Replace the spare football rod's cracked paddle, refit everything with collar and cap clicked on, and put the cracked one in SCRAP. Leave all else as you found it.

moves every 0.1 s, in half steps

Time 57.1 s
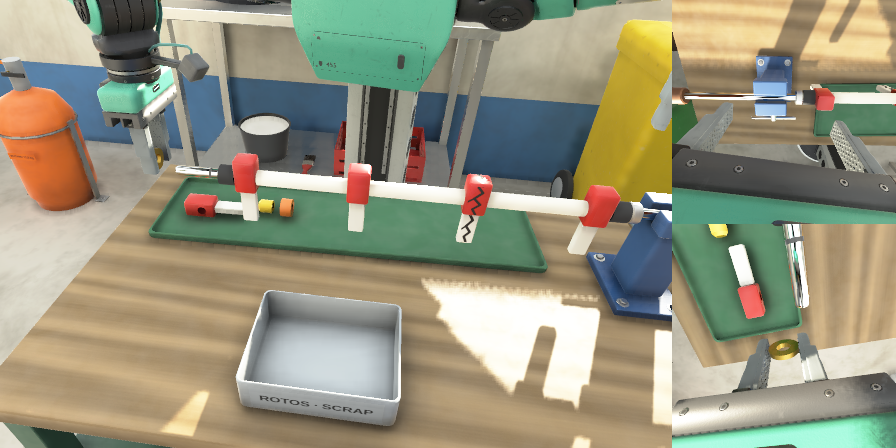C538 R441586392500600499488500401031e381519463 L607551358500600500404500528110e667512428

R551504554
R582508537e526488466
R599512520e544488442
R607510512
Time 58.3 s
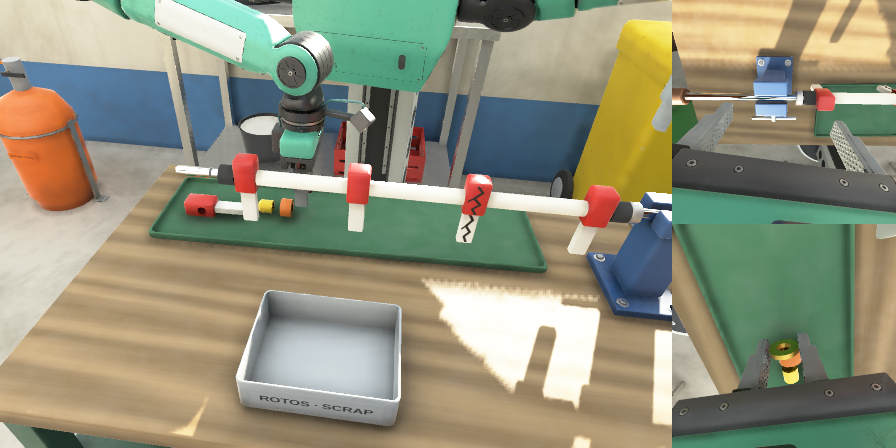C538 R493607400500600500488500401031e409524432 L607551357500600500404500528110e667512428

R500552503
R497532503
R499514501
R499502501
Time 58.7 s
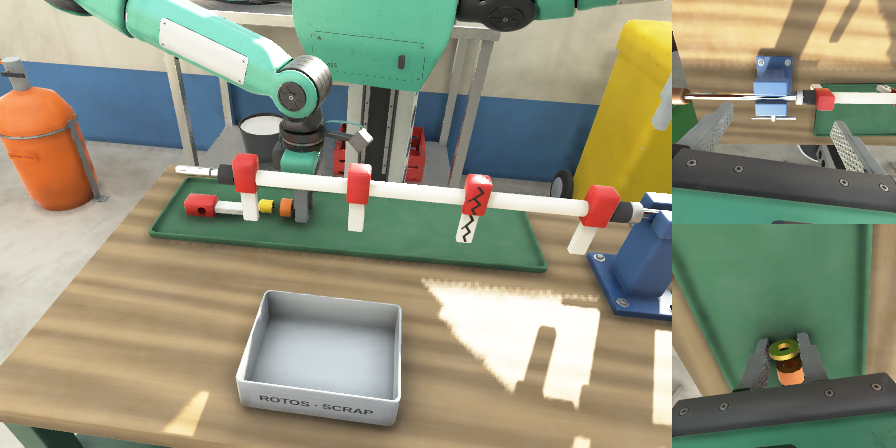C538 R493613400500600500488500401031e409529431 L607551358500600500404500528110e667512428

hold
hold
R499498501
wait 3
R499498501500500500510
R499498501500500500509
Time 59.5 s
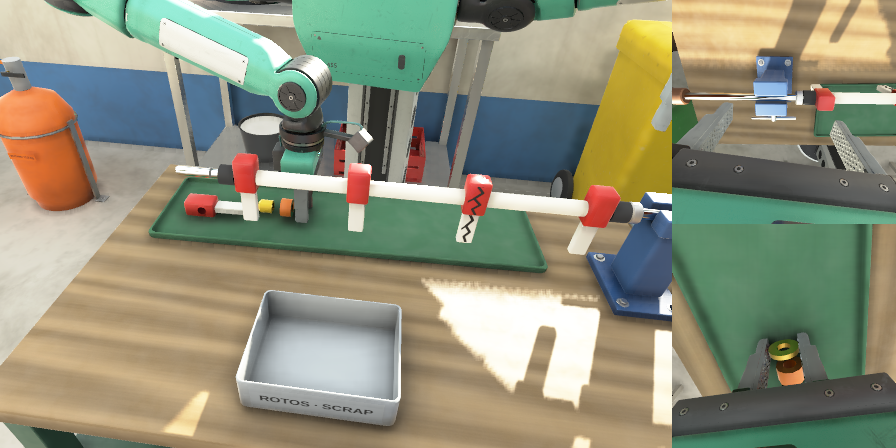C538 R493613400500600500488500401037e409529431 L607551357500600500404500528110e667512428

hold
hold
hold
hold
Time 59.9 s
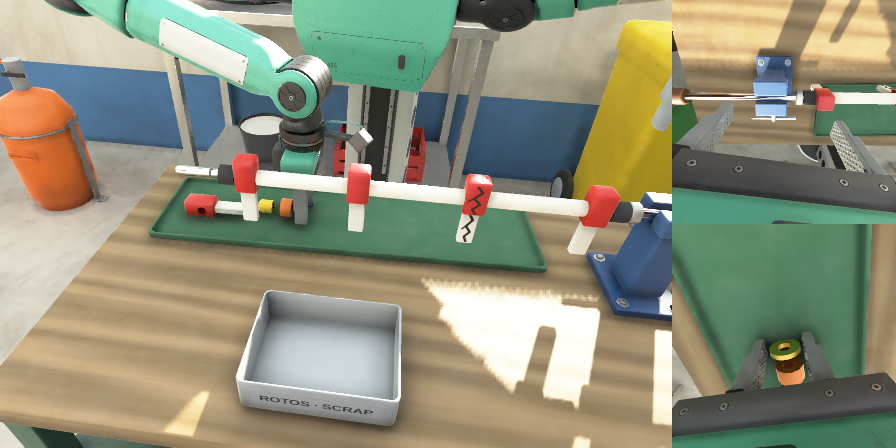C538 R493613400500600500488500401040e409529431 L607551357500600500404500528110e667512428

hold
hold
R500478503
R500454503
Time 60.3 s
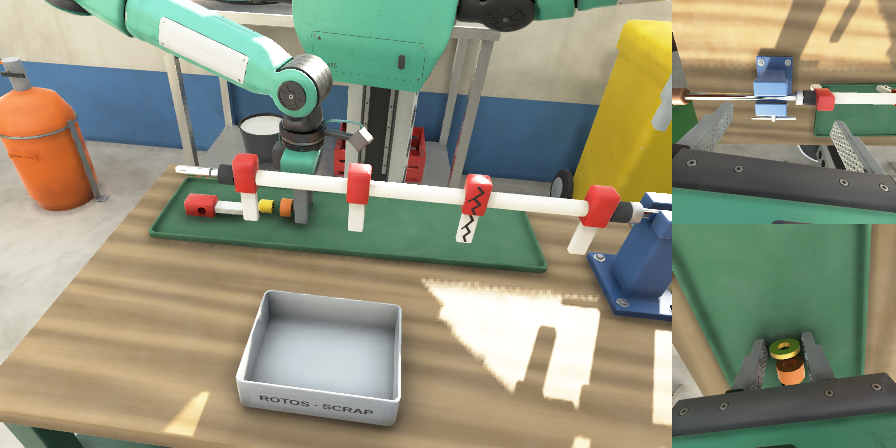C538 R493611400500600500488500401040e409528431 L607551357500600500404500528110e667512428

R497430503
R496412501
R489402494
R480402489
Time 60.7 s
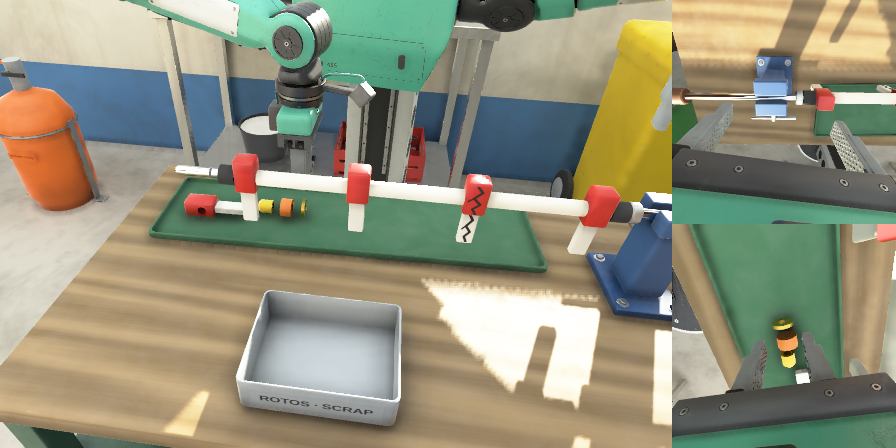C538 R492593399500600500488500401040e407519435 L607551357500600500404500528110e667512428

R469408480e484454524
R458414472
R448424464
R439434456
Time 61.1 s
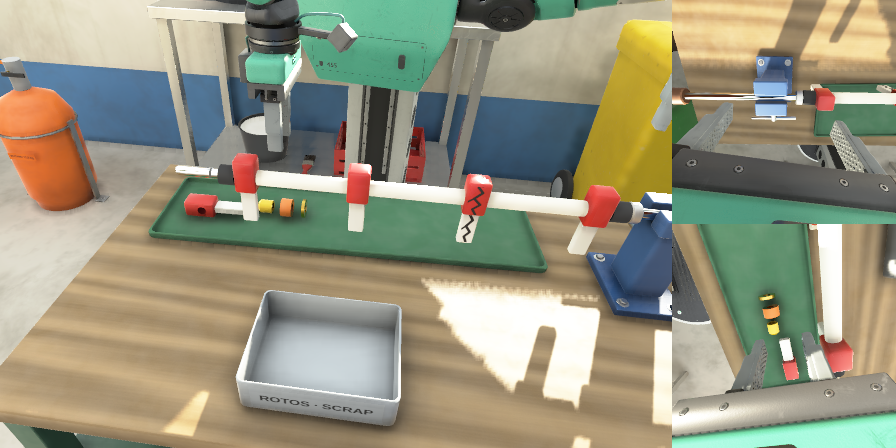C538 R483575393500600500488500401040e403510441 L607551357500600500404500528110e667512428

R437450453
R438472455
R451504464
R463536474
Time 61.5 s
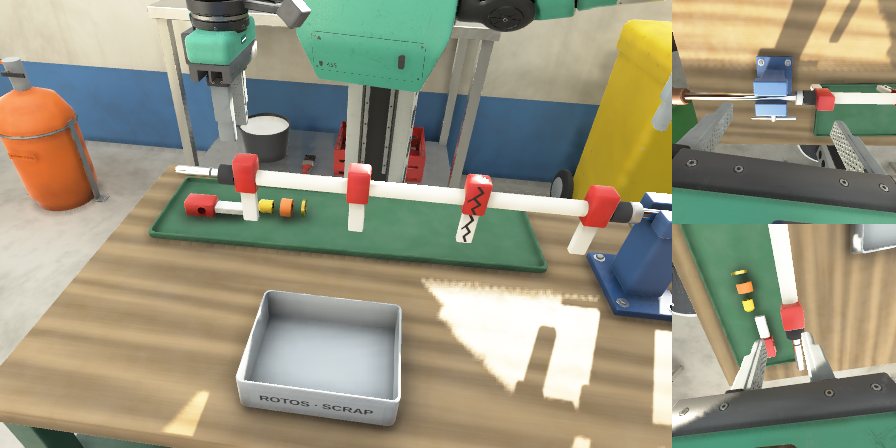C538 R470569383500600500488500401040e399511444 L607551357500600500404500528110e667512428

R479558487
R490566496e499526493
R497558500
R499542501
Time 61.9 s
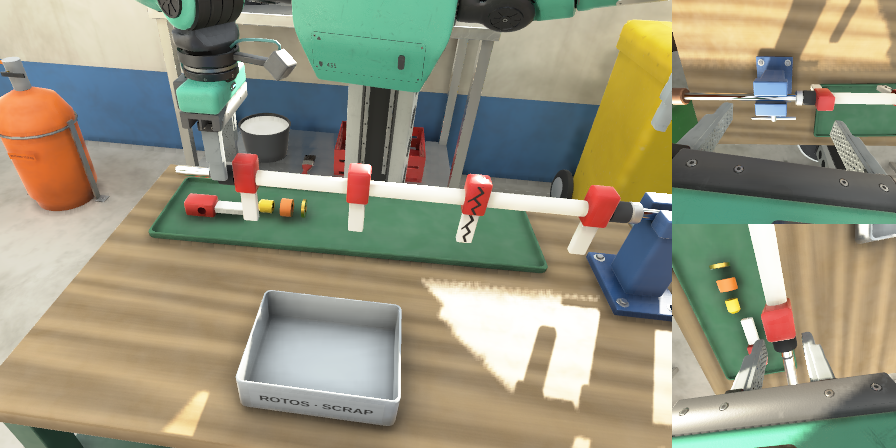C538 R468582381500600500488500401040e398516443 L607551357500600500404500528110e667513428

R500524503
hold
hold
hold
hold
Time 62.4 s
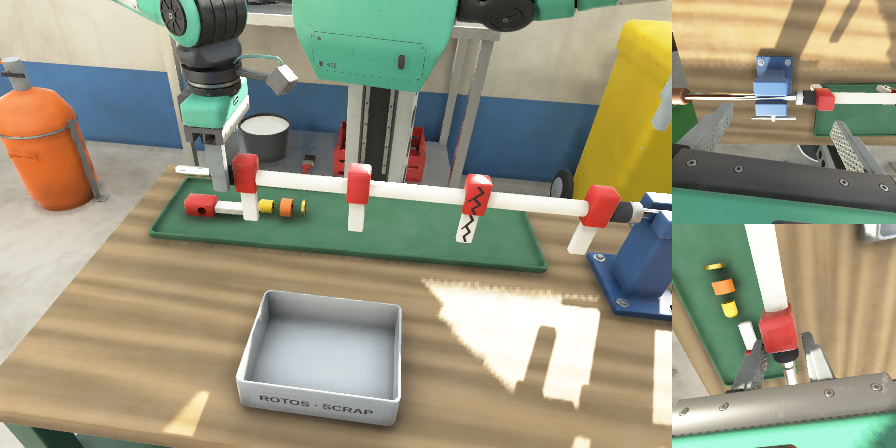C538 R468585381500600500488500401040e398518443 L607551357500600500404500528110e667513428

R497498503500500500460
hold
hold
R500500503
hold
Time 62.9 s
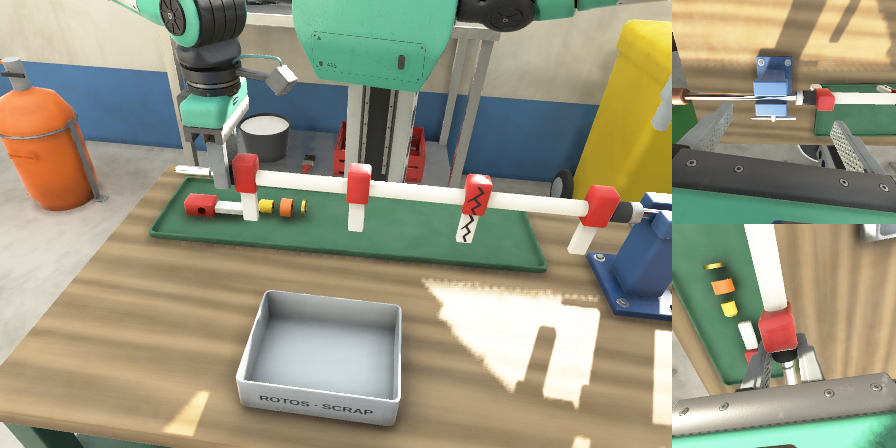C538 R468585381500600500488500401027e398518443 L607551357500600500404500528110e667513428

hold
R477498506
R452498508
R424498511
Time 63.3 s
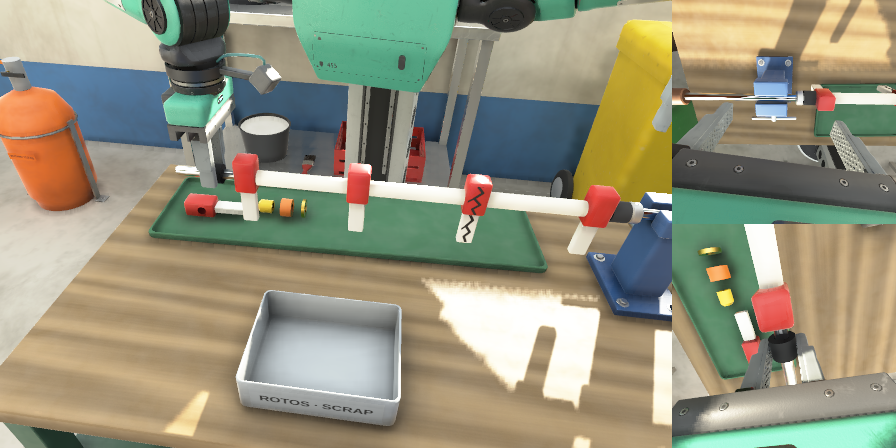C538 R461585382500600500488500401027e394518445 L607551357500600500404500528110e667513428

R408498512
R408498515
R419498518e460504548
R449498534e469498542
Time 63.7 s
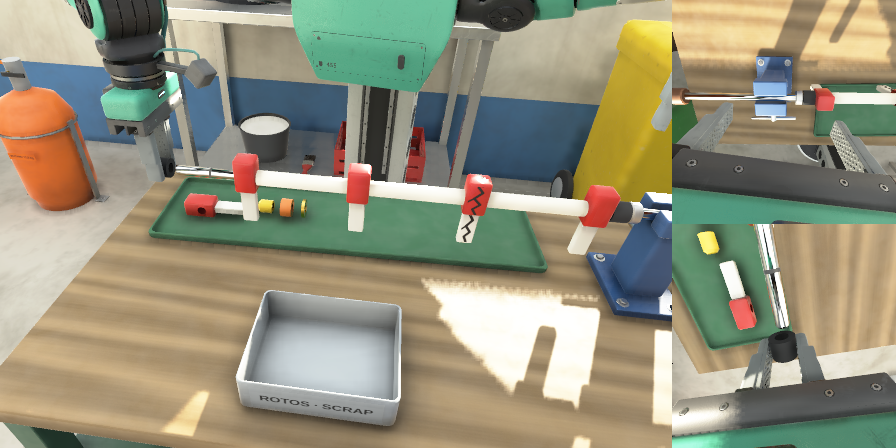C538 R442585386500600500488500401027e384520457 L607551357500600500404500528110e667512428

R481500547499500501500
R517504557
R548508557
R575514541
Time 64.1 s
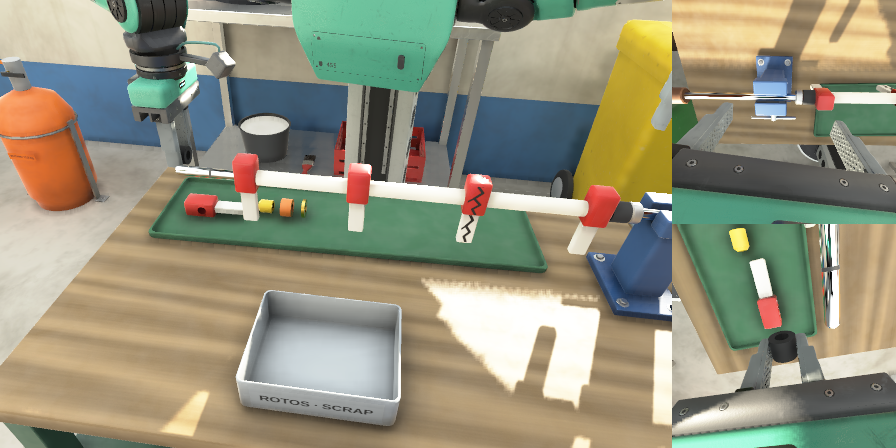C538 R449587397499600499488499401027e381520462 L607551358500600500404500528110e667513428

R592520521
R599522512e551496435
R600522507
R600520507
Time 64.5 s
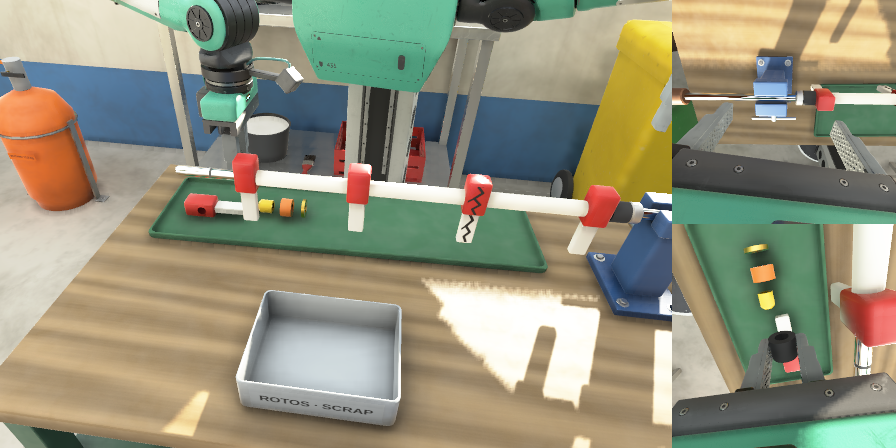C538 R471592399499600500488500401027e391519449 L607551357500600500404500528110e667513428

R600522507
R598522505
R596524506e571510441
R582536506e565518449
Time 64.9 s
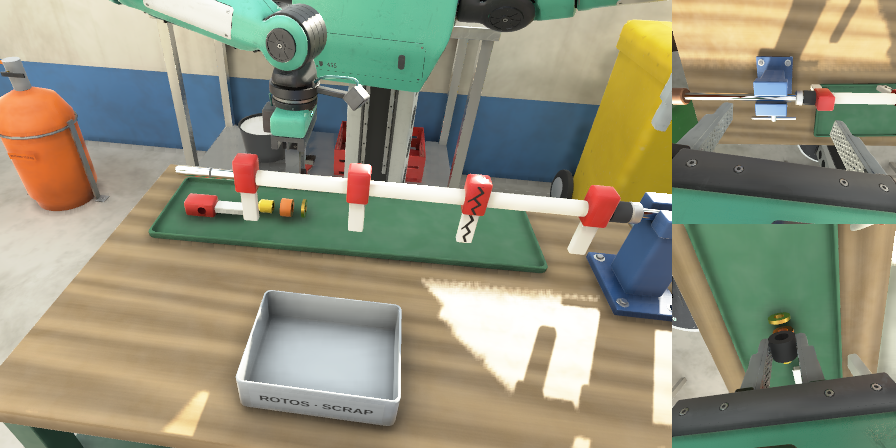C538 R492598399499600500488500401027e406521435 L607551357500600500404500528110e667512428

R565552506e555526459
R537560503
R514560503
R501546501
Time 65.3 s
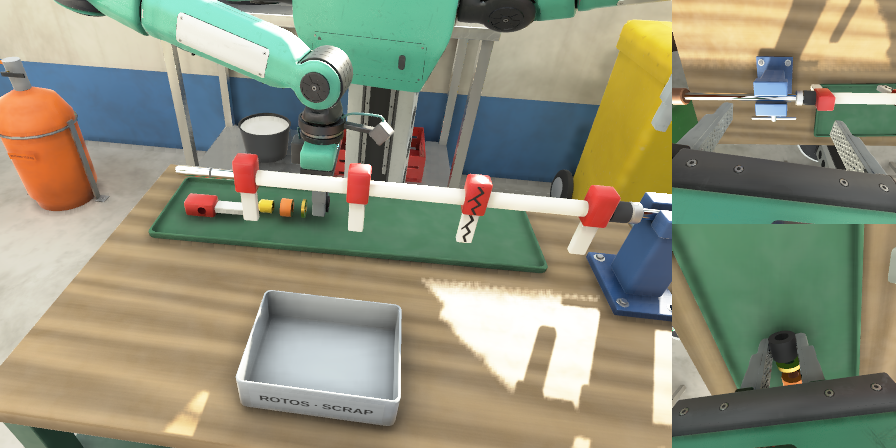C538 R500611400499600500488500401027e415528428 L607551357500600500404500528110e667512428

R499528501
R499512501
hold
hold
hold
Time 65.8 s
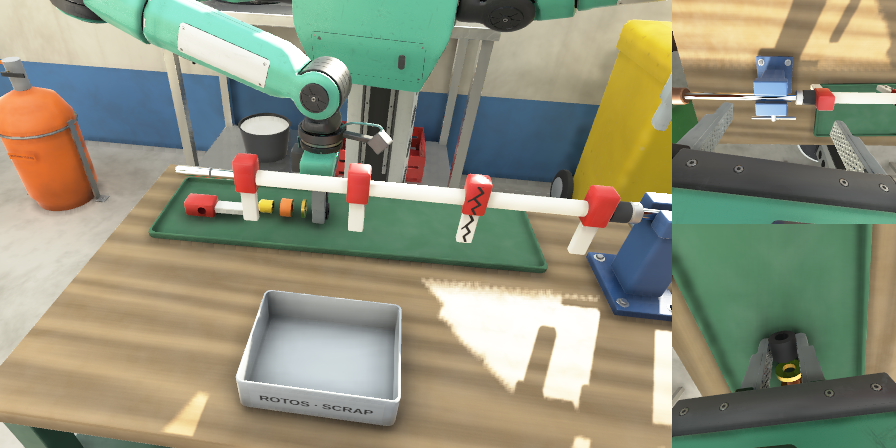C538 R500613399500600500488500401027e415530428 L607551357500600500404500528110e667512428

R499498501
hold
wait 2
R499498501500500500512
hold
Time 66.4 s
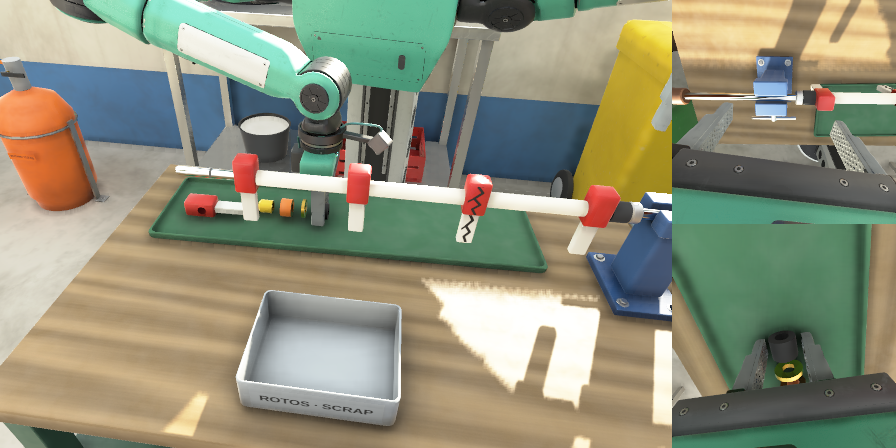C538 R500613399500600500488500401039e415530428 L607551357500600500404500528110e667512428

hold
hold
hold
hold
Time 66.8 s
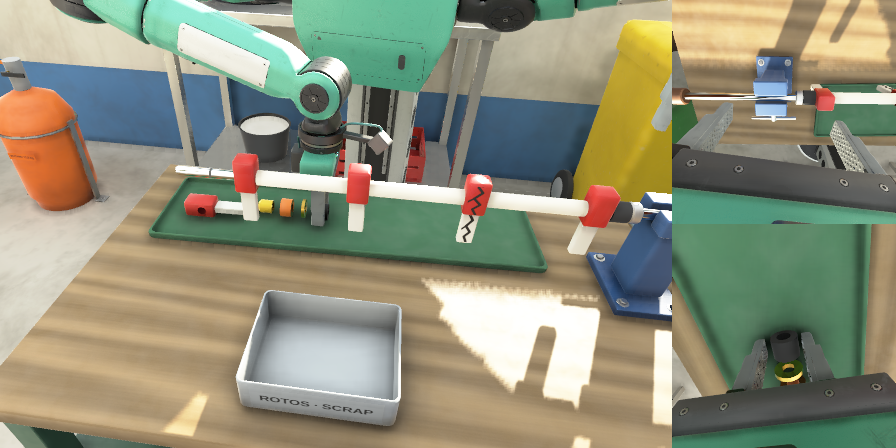C538 R500613399500600500488500401039e415530428 L607551357500600500404500528110e667512428

R499480504
R500456506499500499500
R499430504
R494412500
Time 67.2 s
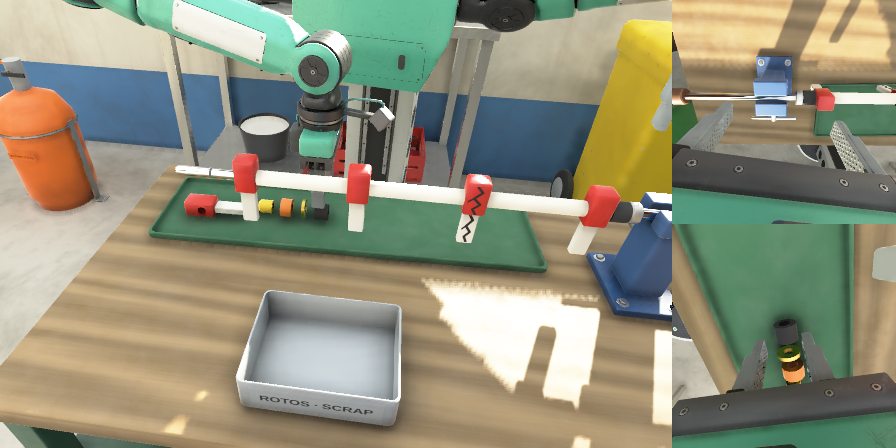C538 R500602400500600499488499401039e414526429 L607551357500600500404500528110e667512428

R486402491
R476404484
R463412474
R451422464e477464525
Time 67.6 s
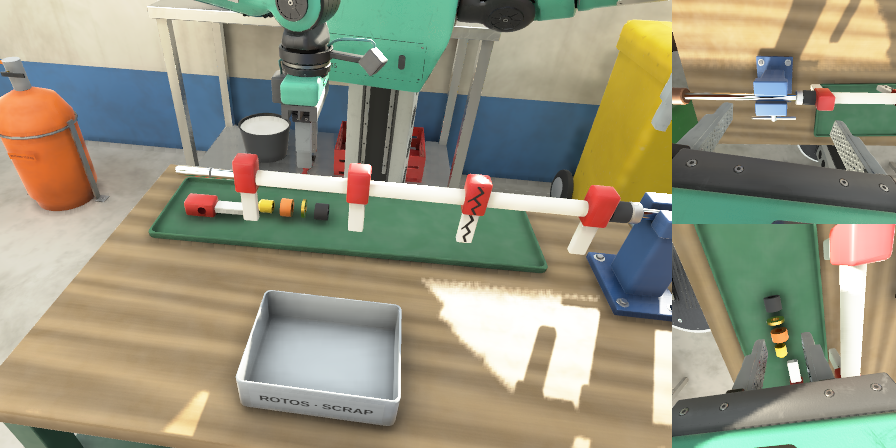C538 R493582395500600499488499401039e409516434 L607551357500600500404500528110e667512428

R439434456
R434446450
R437464453
R442482459
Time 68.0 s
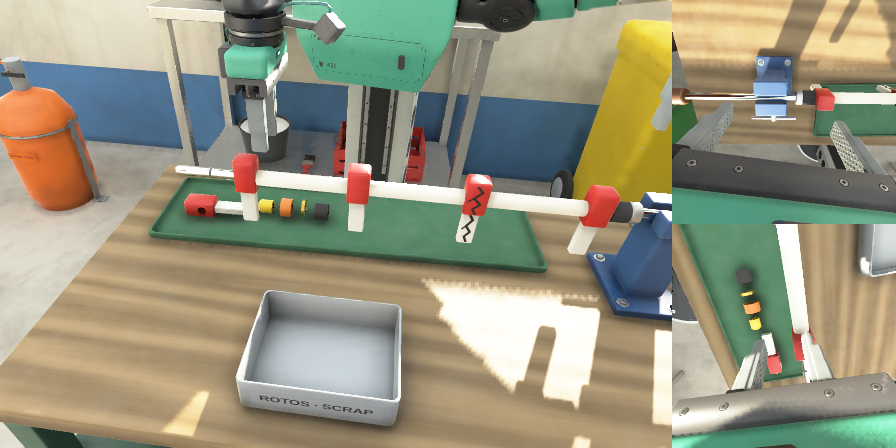C538 R479572384500600500488500401039e404512439 L607551357500600500404500528110e667513428

R458510472
R475536483
R489546491
R496540499
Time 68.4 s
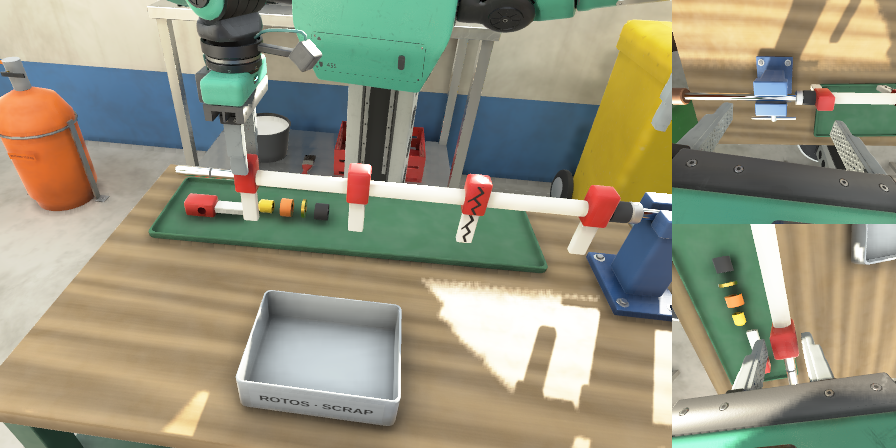C538 R475579380500600500488500401039e402516439 L607551357500600500404500528110e667513428

R500524503
hold
hold
hold
R497498503500500500461
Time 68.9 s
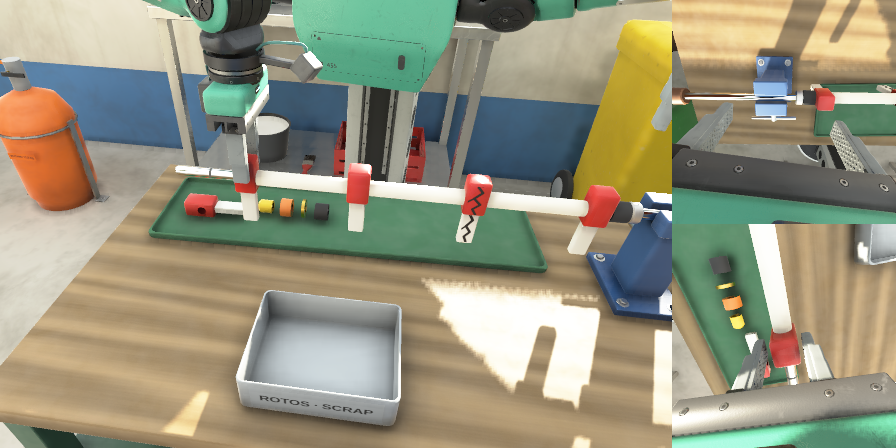C538 R475581380500600499488499401039e402518439 L607551357500600500404500528110e667513428

hold
hold
hold
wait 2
R475498506
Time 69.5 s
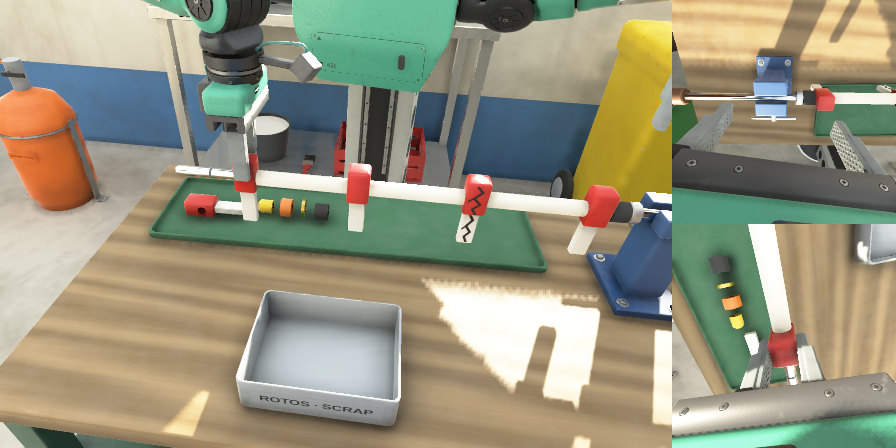C538 R475581380500600499488499401027e401518439 L607551357500600500404500528110e667513428

R446498508e467502527
R417498512e452504542
R398498514e446502554
R390500514
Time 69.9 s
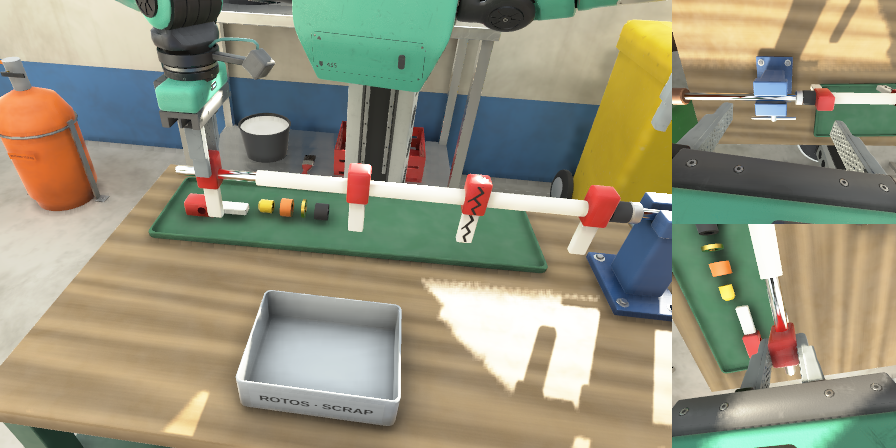C538 R458581382500600499488499401027e392518449 L607551357500600500404500528110e667513428

R390498517
R404498525
R428500538
R469500556
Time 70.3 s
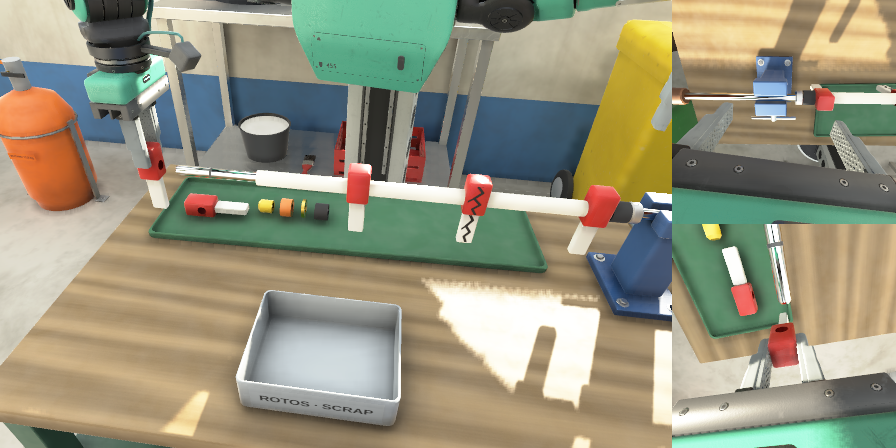C538 R438582388500600499488499401027e381521463 L607551357500600500404500528110e667513428

R511500568
R554502562e500492503
R586506553e518488473
R603508541e530490453
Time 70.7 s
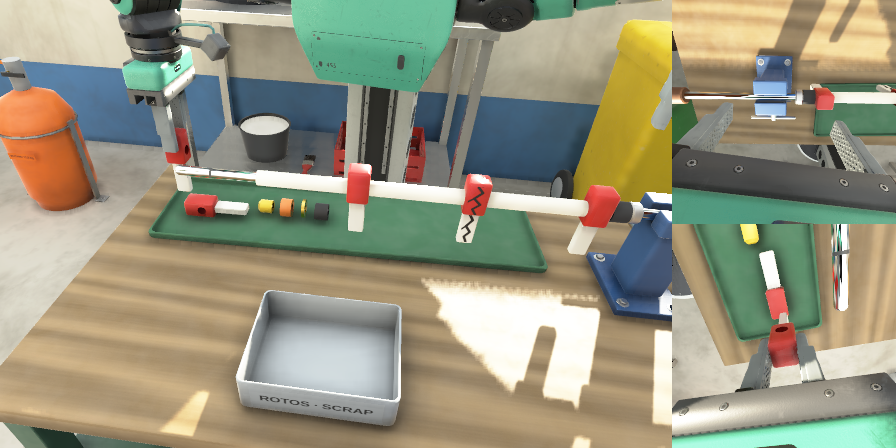C538 R448583401500600499488499401027e380519465 L607551358500600500404500528110e667513428

R607508534e543490441
R605508531
R605508531
R600508530
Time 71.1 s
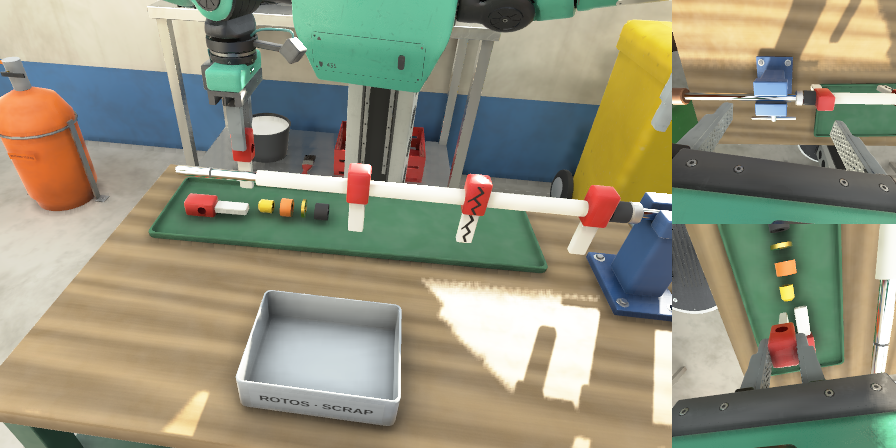C538 R472585407500600500488499401027e390517451 L607551357500600500404500528110e667513428

R589512527
R564526519
R535540513e526514472
R513538507
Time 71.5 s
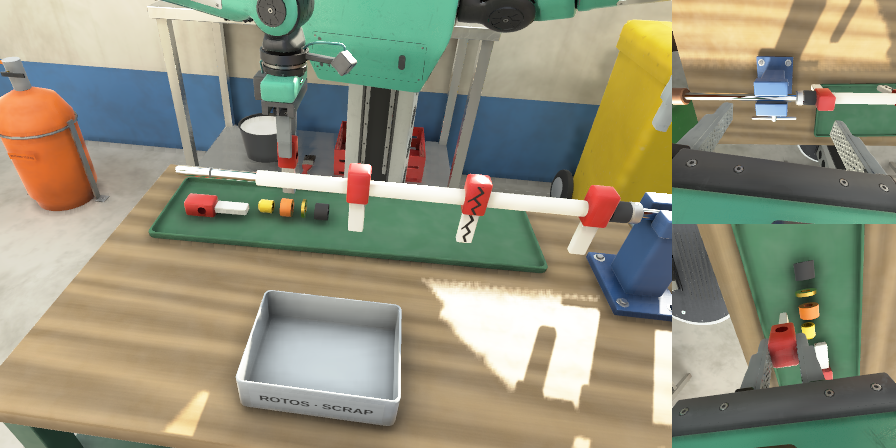C538 R486591411500600500488500401027e399519441 L607551357500600500404500528110e667512428

R501528504
R499514501
R499504501
R499502501
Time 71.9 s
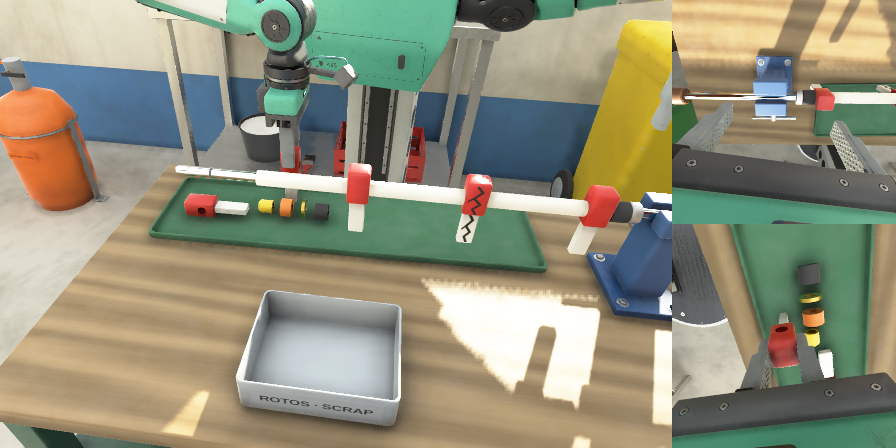C538 R487594411500600500488500401027e400520440 L607551358500600500404500528110e667512428

hold
R499500501
hold
hold
hold
R499498501
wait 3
R499498504500500500510
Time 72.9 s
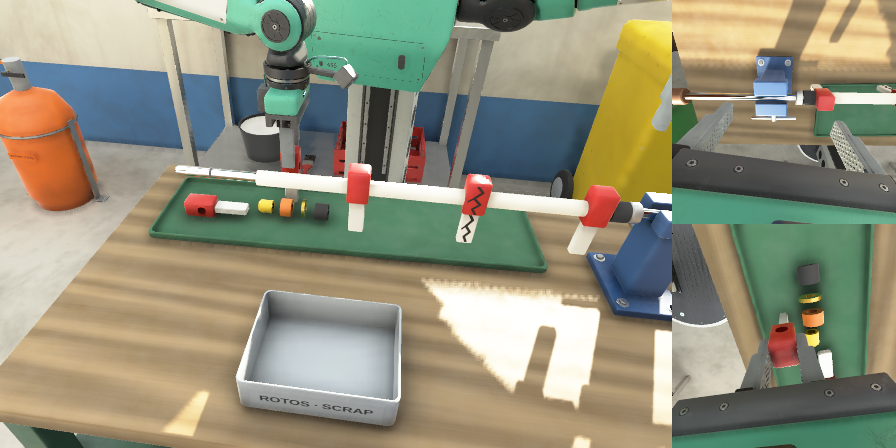C538 R487594411500600500488500401027e400520440 L607551357500600500404500528110e667512428

R499498504500500500509
R499498501
hold
hold
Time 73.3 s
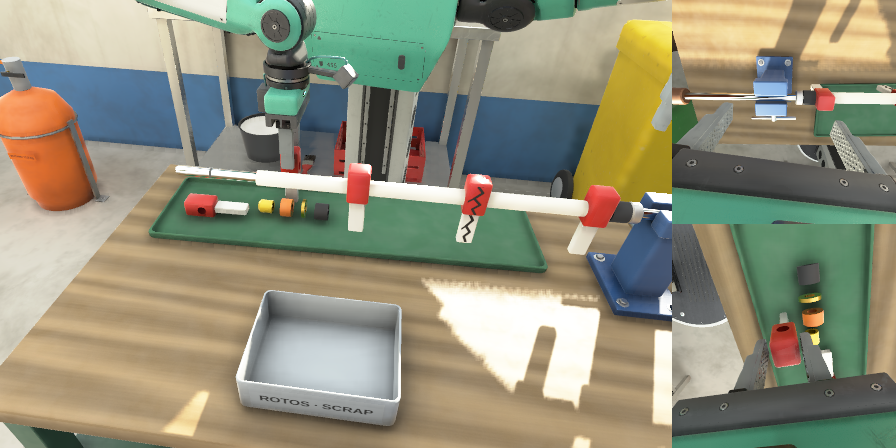C538 R487594411500600500488500401036e400520440 L607551357500600500404500528110e667512428

hold
hold
R499476501
R499450499
R504432484
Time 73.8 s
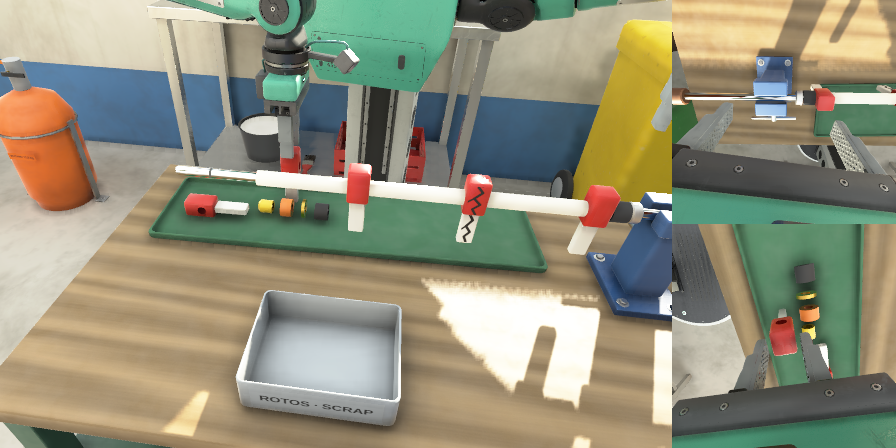C538 R487587410500600500488500401036e399518441 L607551357500600500404500528110e667512428

R509426466
R514444435
R519470411
R523486398e554500461
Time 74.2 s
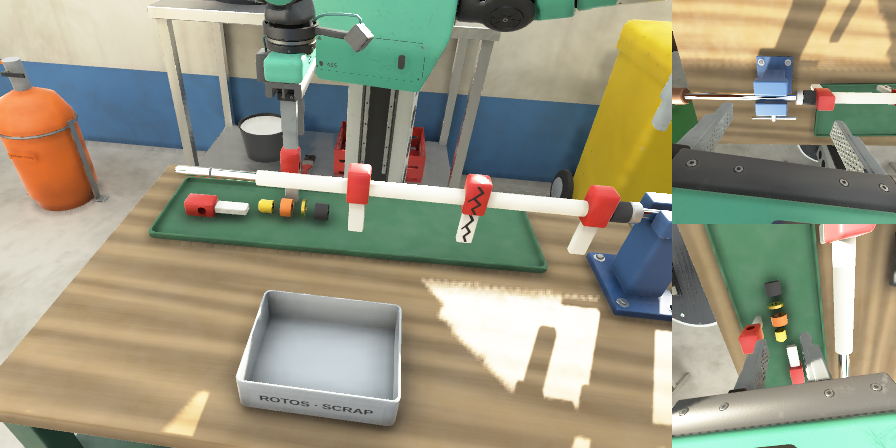C538 R490577394500600500488500401036e406514437 L607551357500600500404500528110e667512428

R526496401e557504461
R531512421e561512459
R538528445
R538538470
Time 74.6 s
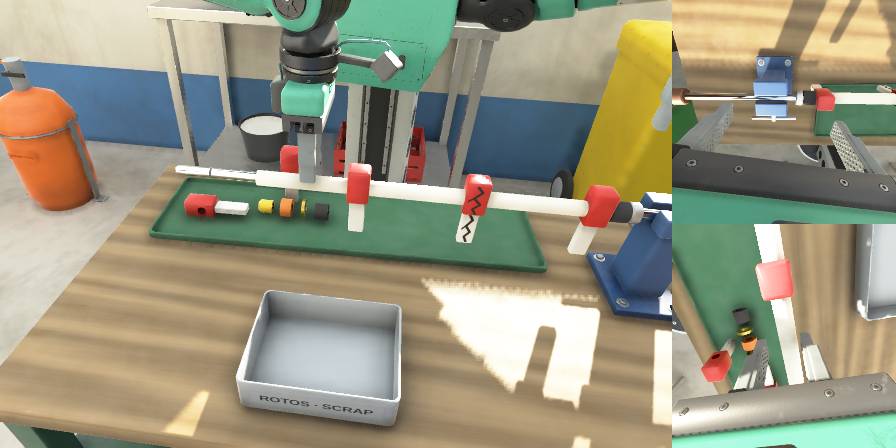C538 R498581378500600501488500401036e418515428 L607551357500600500404500528110e667512428

R533538490
R517522500
hold
hold
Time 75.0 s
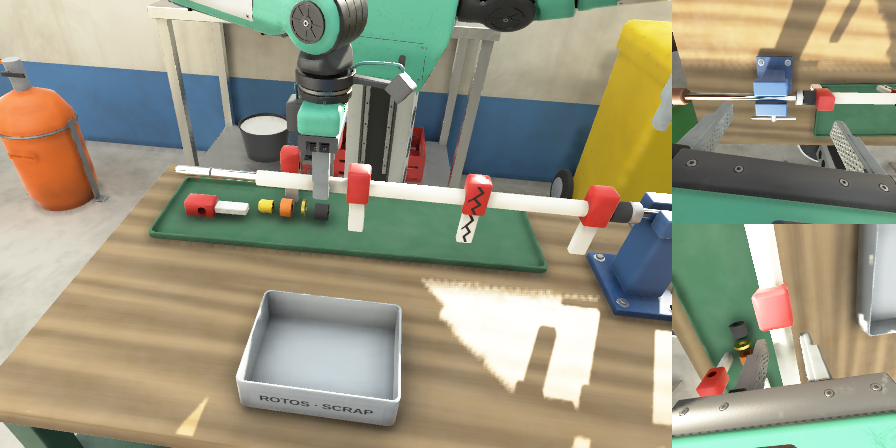C538 R501585377500600500488500401036e422518426 L607551357500600500404500528110e667512428

hold
R500500503500500500464
hold
R499498501
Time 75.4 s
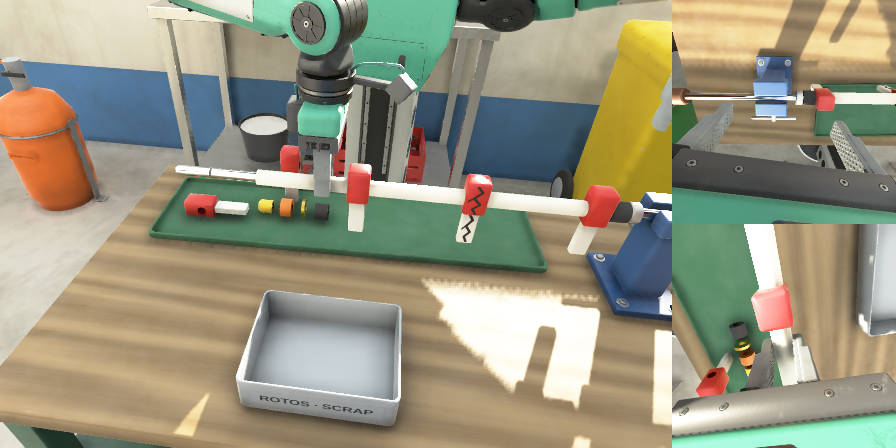C538 R501585377500600500488500401020e422518426 L607551357500600500404500528110e667512428

hold
hold
hold
R475498506
R446498508
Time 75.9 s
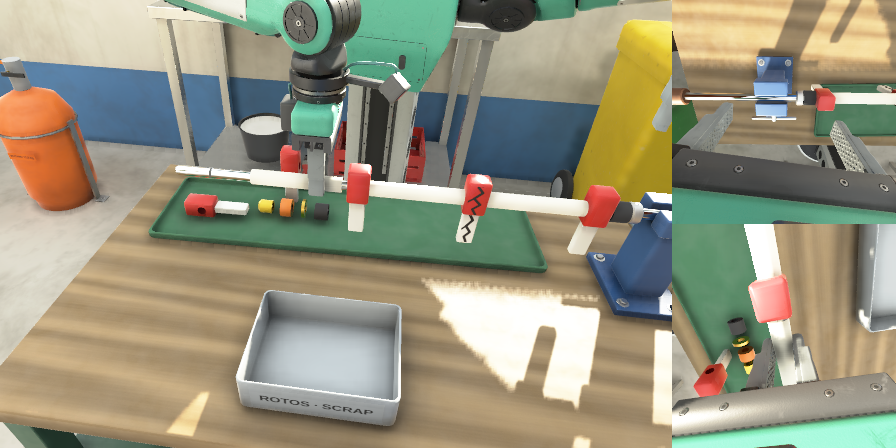C538 R498585377500600500488500401020e420518427 L607551357500600500404500528110e667512428

R418498511
R400498512
R392498514
R392498514
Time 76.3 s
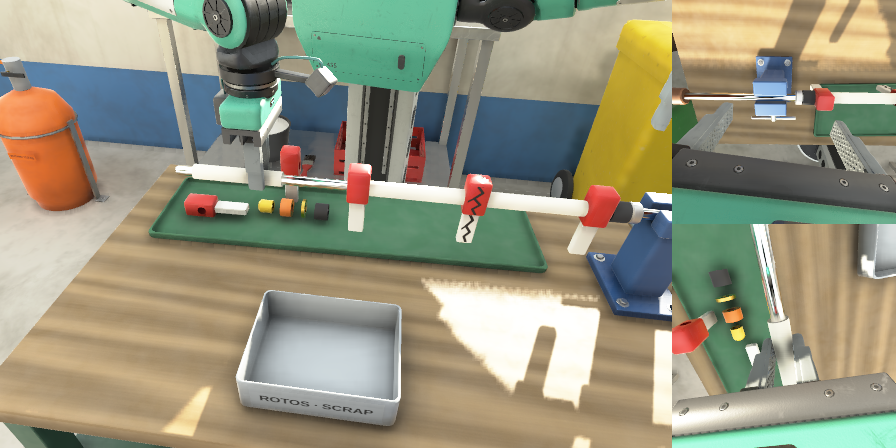C538 R476585380500600500488500401020e405519436 L607551357500600500404500528110e667512428

R391498515e433502555
R390498514e439498558
R390498514
R392498514
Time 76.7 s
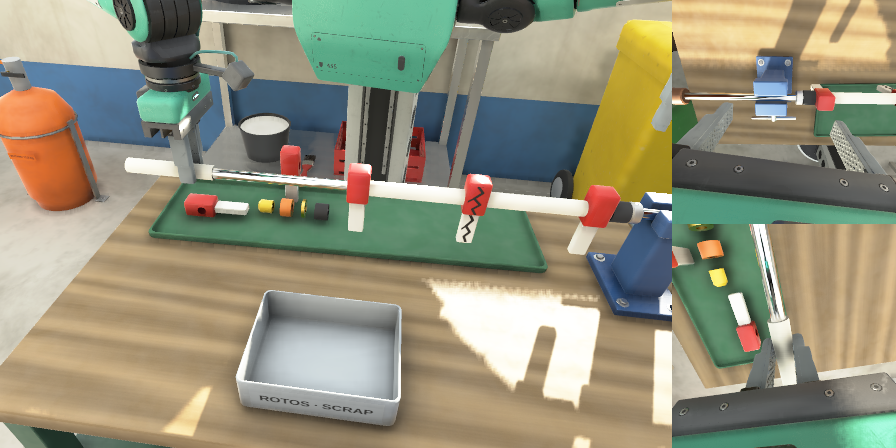C538 R452585383500600500488500401020e390520450 L607551357500600500404500528110e667513428

R400498515
R412498520
R445498535
R479496549
